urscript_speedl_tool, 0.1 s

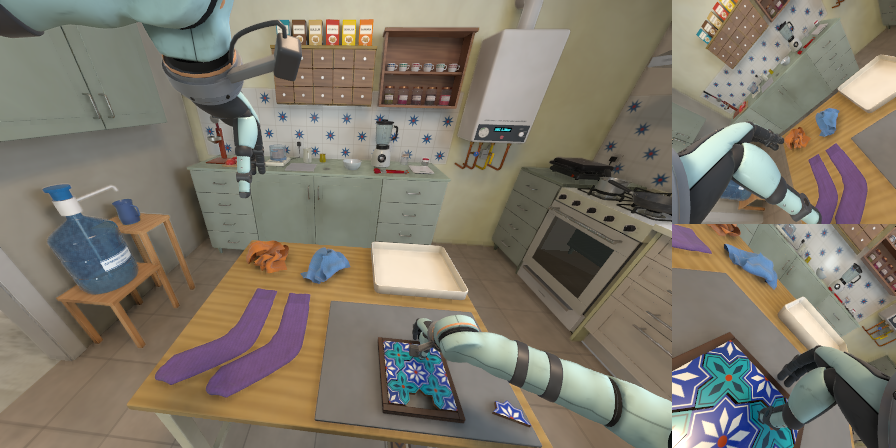R 235 570 369, -2 100 1, 7 -1 100, 40, tips 13 11 105, 17 64 105, 3 64 105. L -114 96 302, 0 100 0, 13 0 -99, 81, tips 13 10 103, 18 -89 104, 3 -90 105. Base. Camera 622, 1 48 88, 100 -2 0

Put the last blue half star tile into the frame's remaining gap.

speedl(in_tool([-0.131, -0.095, -0.064, -0.01, -0.01, 0.18]), a=5) # right
rq_move(126) # right
set_thumb([0.000, 0.015, 0.001]) # right
set_index([0.000, 0.000, 0.000]) # right
set_middle([0.000, 0.000, 0.000]) # right
speedl(in_tool([0.000, 0.000, 0.000, 0.00, 0.00, 0.00]), a=5) # left
rq_move(0) # left
set_thumb([0.000, 0.000, 0.000]) # left
set_index([0.000, 0.000, 0.000]) # left
set_middle([0.000, 0.000, 0.000]) # left
set_base([0.000, 0.000, 0.00])
